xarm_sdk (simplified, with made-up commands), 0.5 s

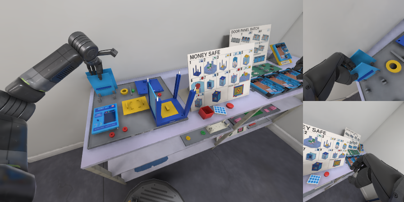R 498 -351 304, 25 -9 -96, 91 -33 26, 20, tips 15 29 124, 21 64 125, 4 64 125, -13 65 121, -28 67 109. L 583 410 153, -6 17 -98, -88 -48 -3, 7, tips 15 -35 124, 21 -58 125, 4 -56 126, -13 -57 122, -28 -58 110. Base. Head 12 38. Camera 154 17 471, 67 16 -73, 20 -98 -3
right.set_servo_cartesian([498.1, -351.0, 303.6, 164.8, 0.1, 69.9])
right.set_gripper_position(176)
right.move_thumb(14.7, 29.2, 124.1)
right.move_index(20.6, 64.3, 125.1)
right.move_middle(4.4, 63.9, 125.4)
right.move_ring(-12.8, 64.9, 121.4)
right.move_little(-27.6, 66.6, 109.4)
left.set_servo_cartesian([583.4, 409.9, 152.9, -178.4, 10.1, -61.1])
left.set_gripper_position(59)
left.move_thumb(15.4, -35.1, 124.4)
left.move_index(21.1, -57.9, 125.5)
left.move_middle(4.4, -55.7, 125.8)
left.move_ring(-12.7, -56.5, 122.0)
left.move_little(-28.1, -57.9, 109.7)
base.move(0.0, 0.0, 0.0)
head.move(11.6, 38.0)

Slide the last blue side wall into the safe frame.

right.set_servo_cartesian([498.2, -350.9, 303.6, 164.8, 0.1, 70.0])
right.set_gripper_position(175)
right.move_thumb(14.7, 29.1, 124.1)
right.move_index(20.9, 63.7, 125.1)
right.move_middle(4.4, 63.4, 125.4)
right.move_ring(-12.7, 65.0, 121.4)
right.move_little(-27.9, 66.3, 109.6)
left.set_servo_cartesian([583.5, 410.0, 152.9, -178.4, 10.1, -61.1])
left.set_gripper_position(0)
left.move_thumb(15.8, -46.4, 121.4)
left.move_index(20.7, -50.8, 123.8)
left.move_middle(4.3, -49.5, 123.9)
left.move_ring(-12.4, -50.2, 121.0)
left.move_little(-27.4, -50.5, 109.0)
